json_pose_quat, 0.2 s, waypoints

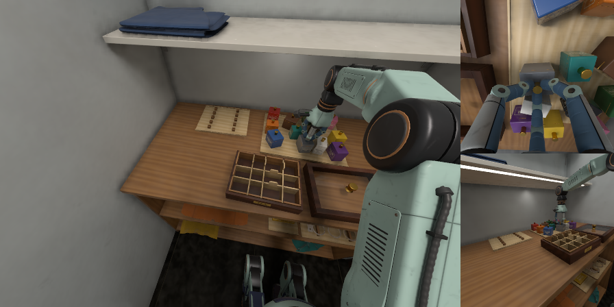R 589 -41 82, 0 0 -100, 90 -43 0, 12, tips 0 -15 147, 13 7 147, -11 6 148. Base. Camera 66 222 560, 62 10 -78, 16 -99 0
{"arm": {"position": [0.589, -0.041, 0.082], "rotation": [0.001, -0.846, -0.533, -0.001], "gripper": 0.012, "thumb": [0.000, -0.015, 0.147], "index": [0.013, 0.007, 0.147], "middle": [-0.011, 0.006, 0.148]}, "base": [0.000, 0.000, 0.000]}

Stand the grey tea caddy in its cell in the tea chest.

{"arm": {"position": [0.584, -0.041, 0.085], "gripper": 0.000, "thumb": [0.000, -0.005, 0.143], "index": [0.006, 0.003, 0.142], "middle": [-0.002, 0.001, 0.142]}}
